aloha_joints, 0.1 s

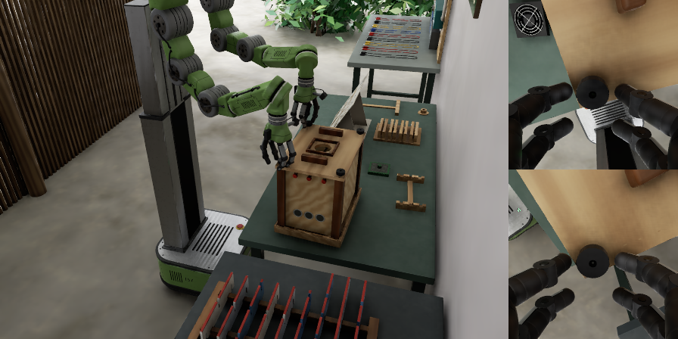R joints 23 13 35 69 107 162 115, 519 -382 308, -1 0 -100, 86 -51 -1, 37, tips 18 -26 147, 18 27 146, -18 26 147, -18 -26 146. L joints -30 14 62 27 134 128 -127, 532 -61 309, 0 0 -100, -37 -93 0, 37, tips 19 26 146, 18 -26 146, -18 -27 147, -18 26 146. Torso joints 836. Base. Camera 890 -1596 1085, -30 79 -54, 94 33 -4
[-0.520, 0.239, 1.077, 0.471, 2.345, 2.232, -2.222, 0.29, 0.019, 0.026, 0.146, 0.018, -0.026, 0.146, -0.018, -0.027, 0.147, -0.018, 0.026, 0.146, 0.399, 0.225, 0.615, 1.210, 1.871, 2.836, 2.005, 0.30, 0.018, -0.026, 0.147, 0.018, 0.027, 0.146, -0.018, 0.026, 0.147, -0.018, -0.026, 0.146, 0.836, 0.000, 0.000, 0.000]

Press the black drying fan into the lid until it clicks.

[-0.520, 0.239, 1.077, 0.470, 2.345, 2.232, -2.222, 0.29, 0.019, 0.026, 0.146, 0.018, -0.027, 0.146, -0.018, -0.026, 0.147, -0.018, 0.026, 0.146, 0.396, 0.223, 0.622, 1.206, 1.866, 2.841, 2.002, 0.29, 0.019, -0.027, 0.146, 0.018, 0.027, 0.147, -0.018, 0.026, 0.147, -0.018, -0.026, 0.146, 0.836, 0.000, 0.000, 0.000]
